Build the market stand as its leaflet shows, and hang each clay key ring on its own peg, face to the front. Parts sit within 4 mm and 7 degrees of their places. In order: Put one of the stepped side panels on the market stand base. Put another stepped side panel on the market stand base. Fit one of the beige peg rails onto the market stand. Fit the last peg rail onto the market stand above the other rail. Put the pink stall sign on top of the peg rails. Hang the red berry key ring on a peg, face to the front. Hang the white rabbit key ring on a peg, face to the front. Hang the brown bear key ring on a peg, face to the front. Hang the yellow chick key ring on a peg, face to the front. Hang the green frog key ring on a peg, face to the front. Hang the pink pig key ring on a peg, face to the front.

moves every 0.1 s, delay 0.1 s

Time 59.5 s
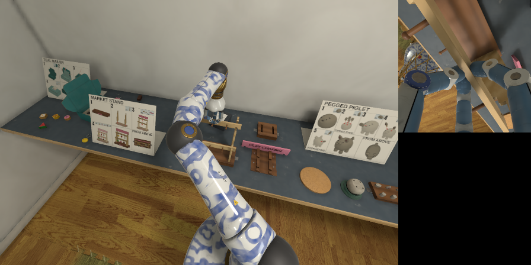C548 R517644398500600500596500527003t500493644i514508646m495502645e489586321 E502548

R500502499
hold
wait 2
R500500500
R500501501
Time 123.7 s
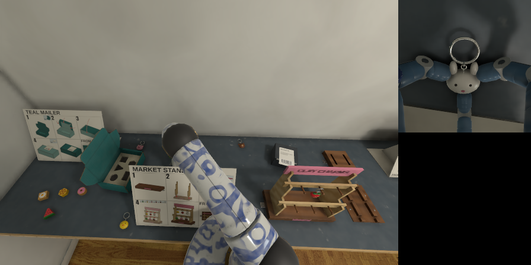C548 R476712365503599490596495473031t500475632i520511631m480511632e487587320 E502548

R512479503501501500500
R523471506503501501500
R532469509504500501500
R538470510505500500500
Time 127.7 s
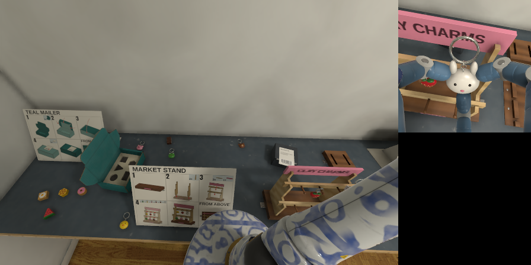C548 R633643308497548588593534485031t500475632i519511632m479511632e588550278 E502548

R499540483507501500500
R498534486505501501500
R499526490504501501500
R499515495502500500500i499498500m502500500
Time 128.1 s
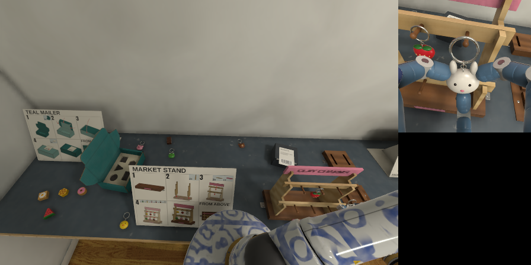C548 R633659301498538592593536487031t500475632i519511632m479511632e606567274 E502548

hold
hold
hold
R501500510501500501500
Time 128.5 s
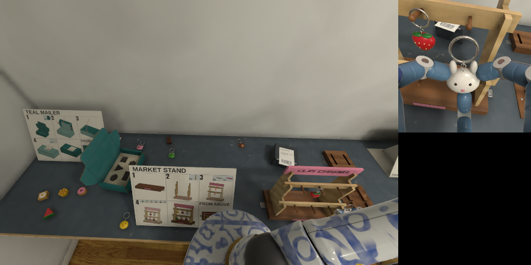C548 R632664299498536593593536488032t500475632i520510632m480511632e609571273 E502548

R501500519502500501500
R501501521
R500501519501501501500
R500501516
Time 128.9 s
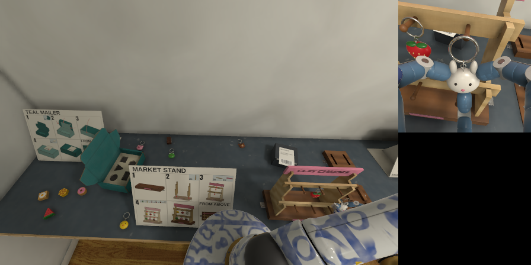C548 R633665305497534594592537489032t500475632i520510632m480511632e608571275 E502548

R500502514500500500500
R501502512
R501502509
R500504505
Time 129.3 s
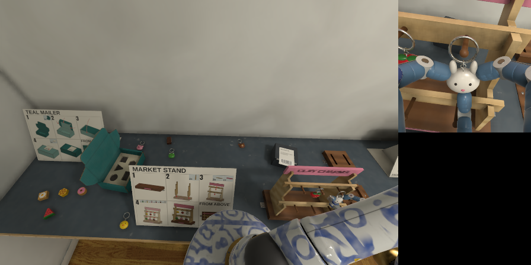C548 R633665312497533594592538489032t500475632i520510632m480511632e608572278 E502548

R500505502
hold
hold
hold
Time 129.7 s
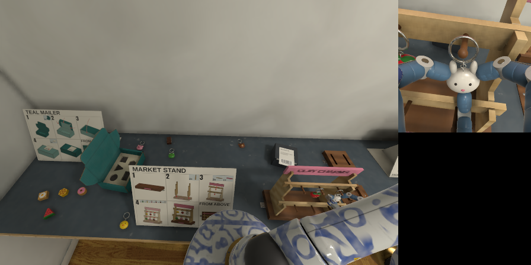C548 R633667313498534594592538489032t500475632i520510632m480511632e608573279 E502548

hold
R500502499m500498499
R500503498t500501500i498499499m500499500
Rt500500499i499500499
Rt500500499
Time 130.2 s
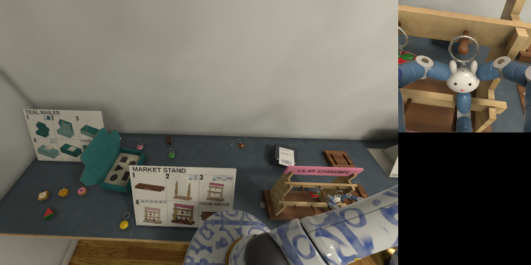C548 R633668313498533594592538489032t500475632i520510632m479511632e608573279 E502548

Rt500500499m500501500
hold
Rt500500501
Rt500501500i499500500m500499500
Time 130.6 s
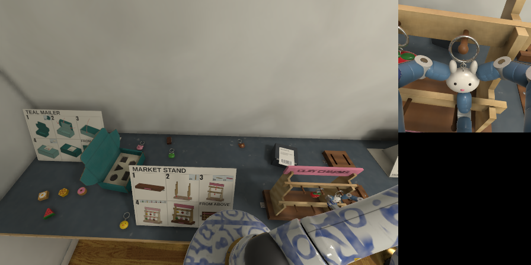C548 R633668313498534594592538489033t500474632i520511632m479512633e609573279 E502548

Rt500499500i501500500
Ri501501500m499500500
Rt500498500i502501500m498501500
Rt500498500i502501500m497502500
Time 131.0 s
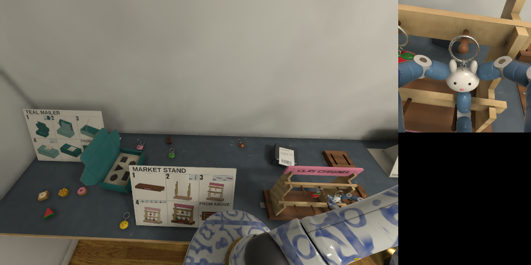C548 R633668313498534594592538489034t500473632i521511632m479511633e609573279 E502548

R500500500t500499500m498501500
hold
hold
hold
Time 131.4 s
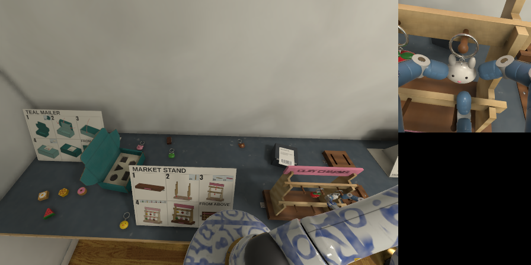C548 R633668313498534594592538489038t500472632i523512632m477512633e609574279 E502548

R499498492i501501500m499500500
R499494483501500500500t500496500i505503500m495503500
R499489475503502502500m496503500
R498485470506503504500i504503500
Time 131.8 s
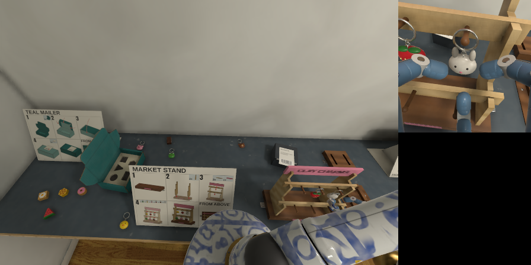C548 R633666308498532595592538489042t500470632i525513632m475513633e609573277 E502548

R497482467507503504500
R497481467508504505500
R497483471508504505500e501497468
R498486477507502504500e499495467
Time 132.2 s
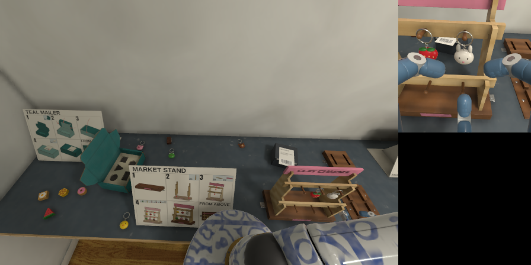C548 R632658293502522597588546487048t500468632i528515632m473515633e610572266 E502548

R499491487504501502500e499497480
R499497496
hold
hold
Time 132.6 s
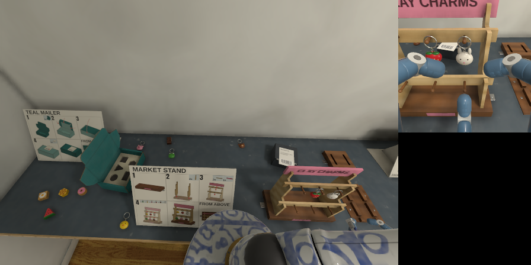C548 R631655289504518598586549488048t500468632i528516632m473515633e610571257 E502548

R499491509496498494500
R497482518491496487500
R496480521490496485500
R496480520490496485500
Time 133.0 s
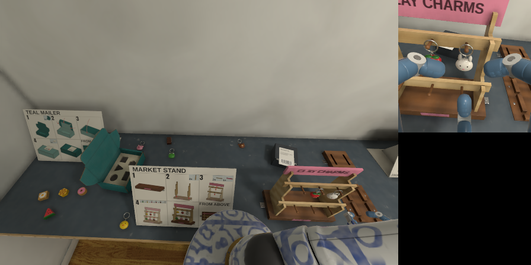C548 R630650294503526597592536488048t500468632i528516632m473515633e605564261 E502548

R496480520490495486500
R495480521490495486500
R495480521490495486500
R495480521490494486500
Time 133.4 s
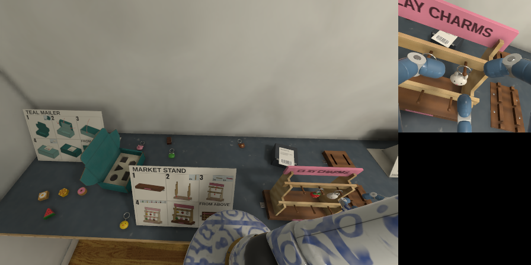C548 R629642303504539592599513491048t500468632i528516632m473515633e591550268 E502548

R495482522490493486500
R494483522490493486500
R493484522490492487500
R492484523490492488500
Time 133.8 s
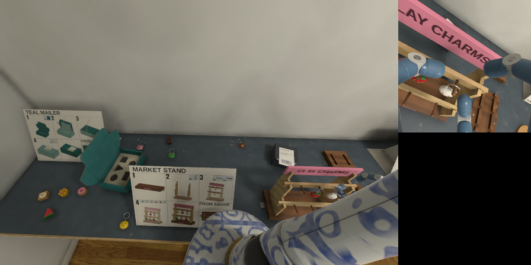C548 R626634312504552585600491501048t500468632i528516632m473515633e574540270 E502548

R492486523490492488500
R491488524490491488500
R491490525490490488500
R490491525489490488500
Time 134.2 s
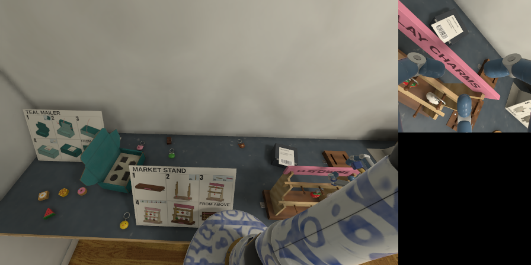C548 R623629323504564577595474517048t500468632i528516632m473515633e561535269 E502548

R489493526489490489500
R488495526490489489500
R487498527490489490500
R485501528490489490500
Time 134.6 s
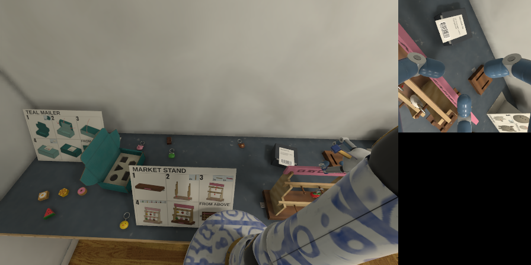C548 R618627334504575566585463537048t500468632i528516632m473515633e553533268 E502548

R484503529490488490500
R484506530490488491500
R483509531490487492500
R481512532490487492500
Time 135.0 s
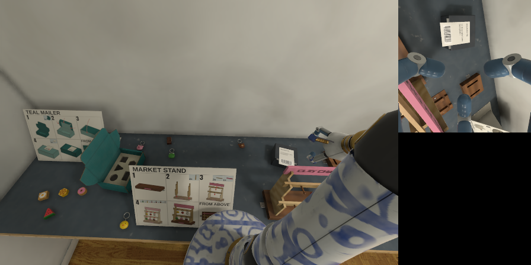C548 R611629347504584554570459558048t500468632i528516632m473515633e551533272 E502548

R479516533490487493500
R478519533490487493500
R477523535491487493500
R475526535491487494500
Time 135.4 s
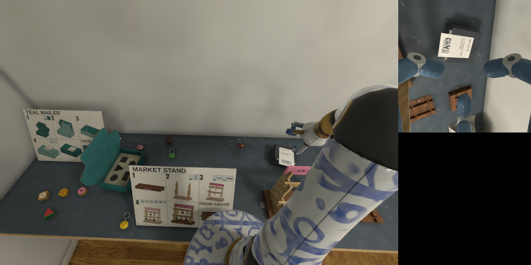C548 R601637362504591541552463577048t500468632i528516632m473515633e553536283 E502548

R475529535491487495500
R475530534491487496500
R475532532492488497500
R476533531493489497500
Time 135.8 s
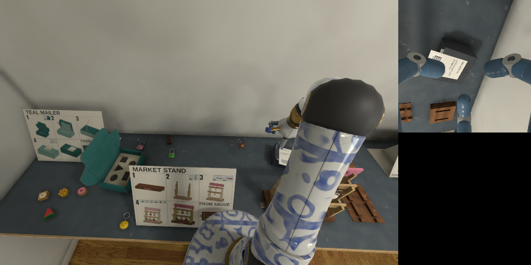C548 R590650377504596528532472591048t500468632i528516632m473515633e553543300 E502548

R476534531493489497500
R476535530494489498500
R476536530494490498500
R477536529494490498500
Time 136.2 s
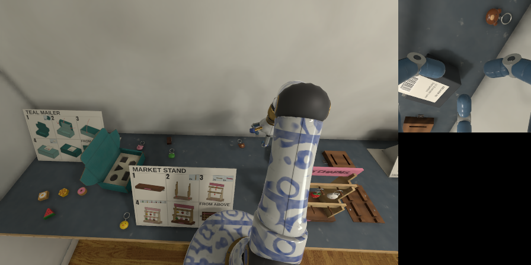C548 R579666391503598517515482597048t500468632i528516632m473515633e550555317 E502548

R477537528495490499500
R477537528495491499500
R479535526495492499500
R480532524496492499500
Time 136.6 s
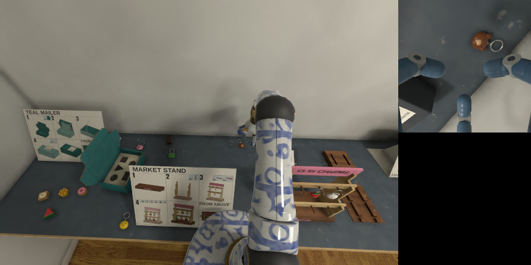C548 R569683403504600508501492600048t500468632i528516632m473515633e547573331 E502548

R483527520497493499500
R487521516498495500500
R493512509499497500500
hold
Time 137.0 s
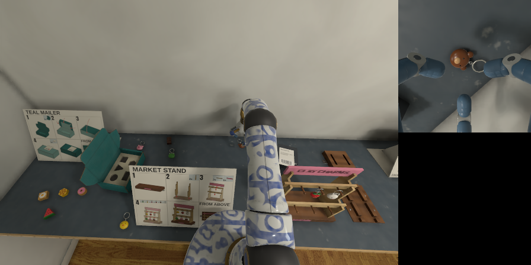C548 R562694411504600502491498600048t500468632i528516632m473515633e544590339 E502548

hold
R500499500
R501501500
R506511498497498501500
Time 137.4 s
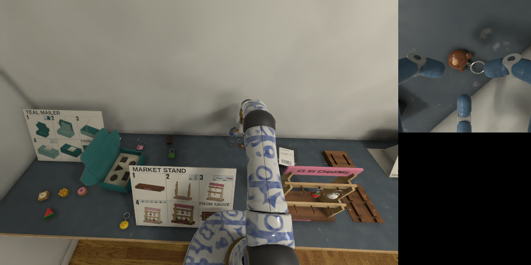C548 R562694411504600503491498600048t500468632i528516632m473515633e544592340 E502548

R511521496494496502500
R512527496494495502500
R510528497495496502500
R506524498497498501500
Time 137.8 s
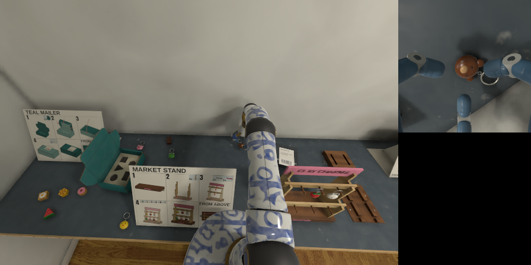C548 R566704409502600495485505599048t500468632i528516632m473515633e548602342 E502548

R503519499499499500500
R501510500
R500503500
hold
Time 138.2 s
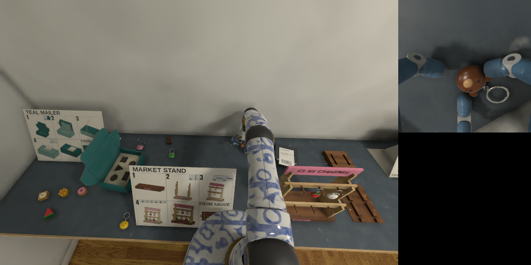C548 R567711409501600493483507598048t500468632i528516632m473515633e550612342 E502548

hold
hold
hold
R500503500t500505500i496498500m505498500
R500507500499499501500
